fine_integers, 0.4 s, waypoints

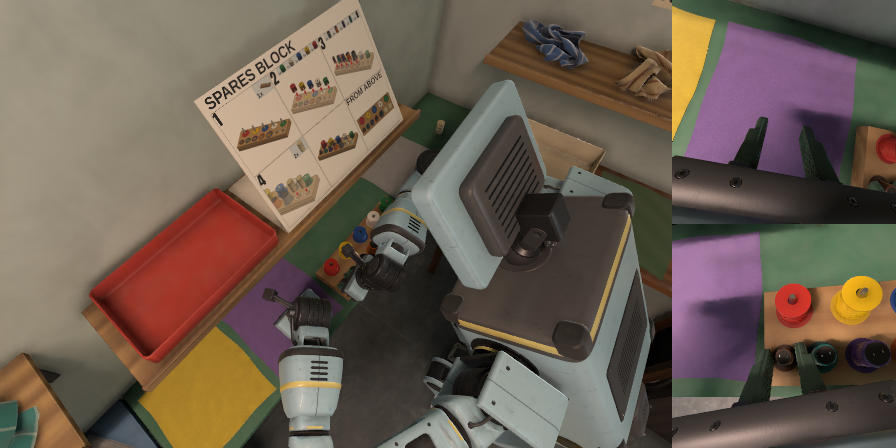R 484 146 49, 54 4 -84, 8 -100 0, 27. L 547 306 83, 50 -5 -86, -8 -100 1, 38. Base. Camera 235 456 969, 35 -41 -84, -82 -57 -6
48355,14630,4867,-29937,-1207,-8843,2654,54659,30599,8339,29980,-1192,8114,3817,0,0,0

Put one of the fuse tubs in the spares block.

48583,14227,7717,-29912,-1210,-8946,2654,54660,30602,8340,29979,-1191,8115,3817,-4,2,0
